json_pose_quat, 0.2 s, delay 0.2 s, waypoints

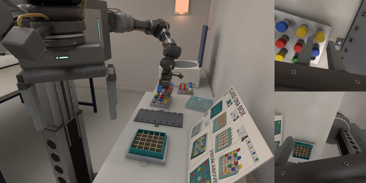R 380 -400 1241, 0 0 -100, -84 -55 0, 110. L 390 372 939, 0 0 -100, 8 -100 0, 28. Base. Camera 567 -594 1391, -33 86 -39, 94 35 -3
{"right": {"position": [0.380, -0.400, 1.241], "rotation": [0.002, -0.880, 0.475, -0.002], "gripper": 0.110}, "left": {"position": [0.390, 0.372, 0.939], "rotation": [0.000, 0.999, 0.042, 0.000], "gripper": 0.028}, "base": [0.000, 0.000, 0.000]}

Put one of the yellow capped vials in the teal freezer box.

{"right": {"position": [0.380, -0.400, 1.240], "rotation": [0.002, -0.881, 0.474, -0.001]}, "left": {"position": [0.390, 0.372, 0.930]}, "base": [0.000, 0.000, -0.001]}
